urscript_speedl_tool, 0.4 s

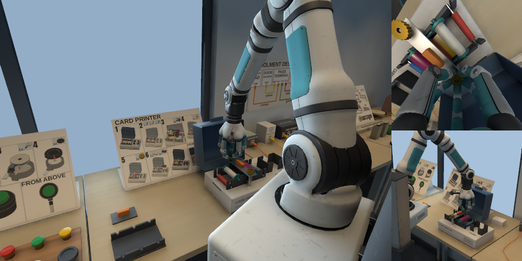R 148 429 794, 0 100 0, -37 0 93, 19, tips 0 -18 146, 16 -6 146, 10 14 146, -9 15 146, -17 -4 146. Base. Camera 567, 0 37 93, 100 -1 0

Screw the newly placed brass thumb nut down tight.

speedl(in_tool([-0.001, -0.002, 0.001, 0.00, 0.00, 0.36]), a=5)
rq_move(249)
set_thumb([0.000, 0.000, 0.000])
set_index([0.001, 0.005, -0.001])
set_middle([0.000, 0.000, 0.000])
set_ring([-0.001, -0.003, 0.000])
set_little([0.002, -0.002, 0.001])
set_base([0.000, 0.000, 0.000])
